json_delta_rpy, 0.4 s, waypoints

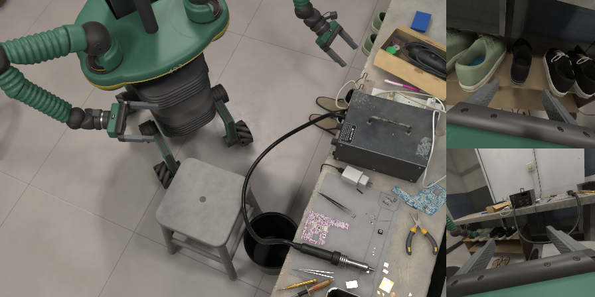R 341 -156 657, 54 84 -10, 84 -54 -3, 110. L 333 670 427, 71 38 -59, 47 -88 0, 90. Base. Camera 1194 -207 1949, -44 14 -89, 48 87 -10

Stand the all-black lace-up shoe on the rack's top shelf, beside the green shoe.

{"right": {"position": {"x": 0.3, "y": 0.0, "z": -0.1}}, "left": {"position": {"x": -11.4, "y": -7.3, "z": 3.5}, "rotation": {"roll": -0.8, "pitch": 0.9, "yaw": -1.3}}, "base": {"forward": 0.0, "left": 0.2, "turn_left": 0.0}}
